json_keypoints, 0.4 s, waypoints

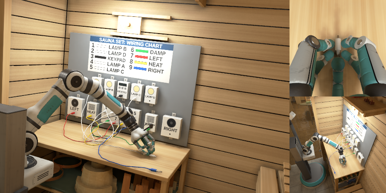R 582 -427 25, 1 -67 -74, -60 59 -54, 25, tips 0 -24 147, 24 -8 147, 9 13 146, 13 -17 93, -16 -5 147. Base. Camera -893 -927 609, 92 35 -17, 37 -92 11
{"arm": {"points": [581.4, -346.9, 114.1, 595.7, -440.7, 37.3, 568.9, -414.1, 12.9], "thumb": [0.0, -24.5, 146.7], "index": [23.9, -8.1, 147.0], "middle": [9.4, 12.9, 146.4], "ring": [12.6, -16.7, 93.5], "little": [-15.8, -5.1, 146.9]}, "base": [0.0, 0.0, 0.000]}

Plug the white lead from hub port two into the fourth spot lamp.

{"arm": {"points": [581.9, -348.5, 105.9, 596.4, -442.5, 29.3, 569.7, -416.0, 4.9], "thumb": [0.0, -23.6, 146.8], "index": [24.1, -7.8, 147.3], "middle": [9.6, 12.4, 146.4], "ring": [12.6, -16.6, 93.8], "little": [-16.0, -5.3, 146.0]}, "base": [0.4, 0.0, 0.001]}
